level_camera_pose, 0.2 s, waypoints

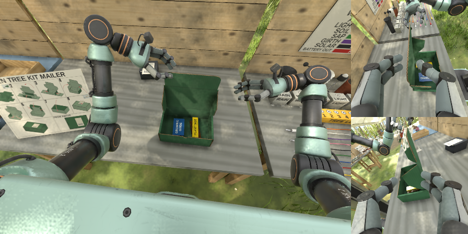R 256 404 382, -95 32 1, 11 29 95, 49, tips 0 -34 145, 12 32 146, -12 32 146. L -21 325 423, 82 57 3, -11 22 -97, 28, tips 0 23 146, 12 -22 147, -12 -22 147. Base. Head 7 56. Camera 660, 0 83 55, 100 0 0
R564601346405532501511529595049t500500500i500500500m500500500 L495581356582557503489522403028t500500500i500500500m500500500 B500500500 E500500

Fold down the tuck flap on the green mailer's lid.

L501586356582557504489522403028t500501500 E499500
